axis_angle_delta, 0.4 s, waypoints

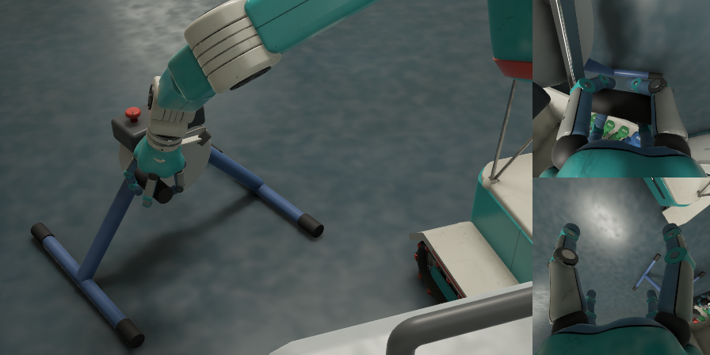R 419 10 490, 0 0 -100, 0 100 0, 126, tips 0 -73 123, 72 0 123, 0 72 123, -72 0 123. L 344 686 235, 17 26 -95, -36 -88 -30, 27, tips 0 20 123, 20 0 123, 0 -21 123, -20 0 123. Camera -700 753 1063, 76 -20 -62, -28 -96 -3

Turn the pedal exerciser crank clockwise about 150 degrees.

right position: 0.0 0.0 0.0
left position: 1.6 -3.5 4.8; rotation: -0.94 -0.27 -0.19 0.1; gripper: 2.7; thumb: 0.0 0.1 0.0; index: -0.1 0.0 0.0; middle: 0.0 0.0 0.0; ring: -0.1 0.0 0.0
